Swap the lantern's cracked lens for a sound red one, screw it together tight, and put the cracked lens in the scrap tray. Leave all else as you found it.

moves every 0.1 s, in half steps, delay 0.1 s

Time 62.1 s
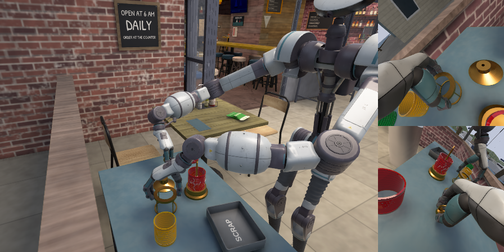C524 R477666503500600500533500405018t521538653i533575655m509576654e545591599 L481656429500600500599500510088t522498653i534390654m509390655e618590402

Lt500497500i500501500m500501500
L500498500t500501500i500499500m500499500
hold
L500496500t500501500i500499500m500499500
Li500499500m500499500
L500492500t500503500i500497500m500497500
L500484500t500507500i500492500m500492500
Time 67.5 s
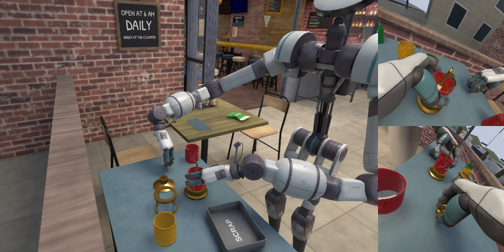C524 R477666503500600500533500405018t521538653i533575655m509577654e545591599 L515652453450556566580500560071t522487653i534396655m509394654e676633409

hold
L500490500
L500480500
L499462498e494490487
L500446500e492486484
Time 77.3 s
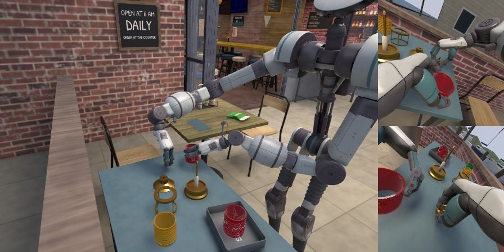C524 R477666503500600500533500405018t521538653i533575655m509577654e545591599 L512659521440555558569500572076t522492653i534397655m509396655e667648463

Lt500487500i500503500m500506499
Lt500486500i499506500m500506499
Li500507499m500508499
Lt500487499
L500498500
L500492500i499506500
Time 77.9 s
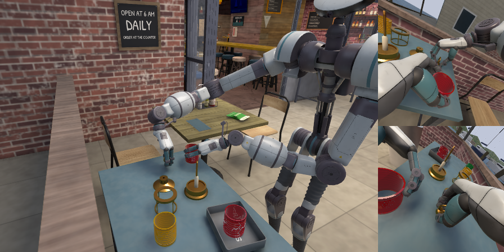C524 R477665503500600500533500405018t521538653i533575655m509577654e545591599 L512659521440555558569500572072t522490653i534398654m509397654e667648463

L499482498
L500466496
L501450490502498499500e490496487
L502438473e486494473
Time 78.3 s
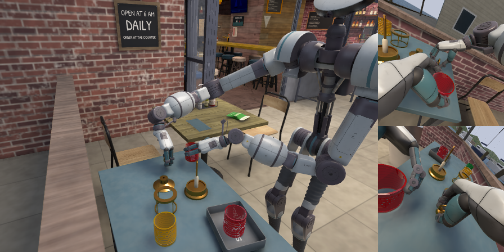C524 R477665503500600500533500405018t521538653i533575655m509577654e545591599 L512654520439555557569500572072t521490653i533398655m509397654e666647462

L503432454e488492461
L504436432501498497500e492492451
L504440421503496498500e492490444
L504448414503496498500
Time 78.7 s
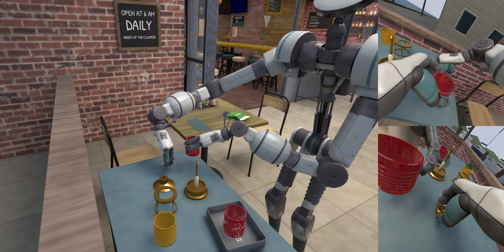C524 R477665503500600500533499405018t521538653i533575655m509577654e545591599 L512640509439555557567498574072t521490653i533398655m509397654e664646451

L503446412503498498500t502487500
L503448412502496496500e495484438
L503450412502496496500e488472414
L504450414503496498500e488462398
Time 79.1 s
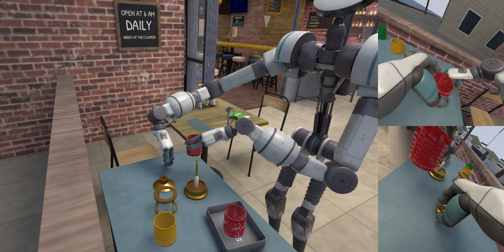C524 R477665503500600500533500405018t521538653i533575655m509577654e545591599 L513628490438555556565495576072t522490653i533398655m509397654e662642436

L504448409503496498500e491464412
L504448409e500478449
L504450414501498497500
L503456424501496497500
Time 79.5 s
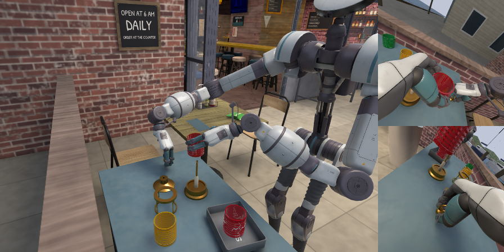C524 R477666503501600500533500405018t521538653i533575655m509577654e545591599 L514617470438555556563493577072t522490653i533398655m509397654e662636422

L503466431503496498500
L503490442
L503514454502498499500
L501540471e523502488
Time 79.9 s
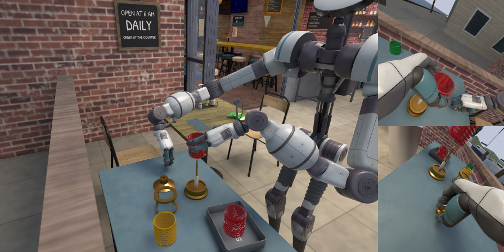C524 R477666503501600500533500405018t521538653i533575655m509577654e545591599 L514612455438555556561490578072t522490653i533398655m509397654e664633416

L501562486500498500500e528508500
L500576496e531516512
L500582500e529518517
L500584500e530518519
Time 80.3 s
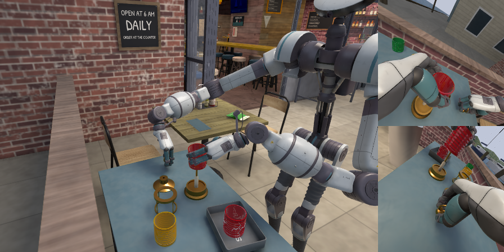C524 R477666503500600500533500405018t521538653i533575655m509577654e545591599 L515626453437555555561490579072t522490653i533398655m509397654e670636417

L500580500e526516520
L500570500e519512516
L502558499
L500538500
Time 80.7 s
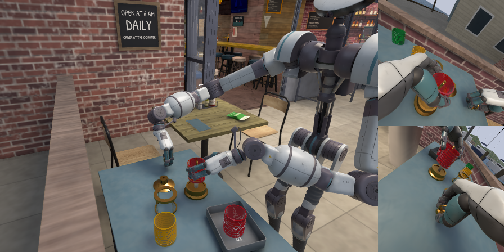C524 R477665503500600500533500405018t521538653i533575655m509577654e545591599 L514643452437555555561490579072t522490653i533398655m509397654e675639420

L500522500t500486499m500506499
L500510500
hold
hold
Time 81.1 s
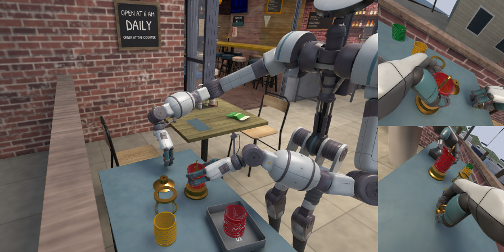C524 R477665503500600500533500405018t521538653i533575655m509577654e545591599 L515648453437555555561490579072t522490653i533398655m509397654e676639421

hold
L500502500
L501506497497500499500
L501510497
L499510498497500499500
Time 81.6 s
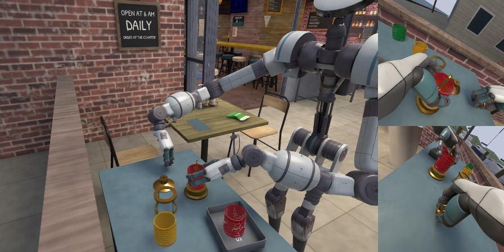C524 R477666503500600500533500405018t521538653i533575655m509577654e545591599 L515649452437556555561491579072t522490653i533398655m509397654e676639422

L500508500
L499504498
L496502493
L495502491
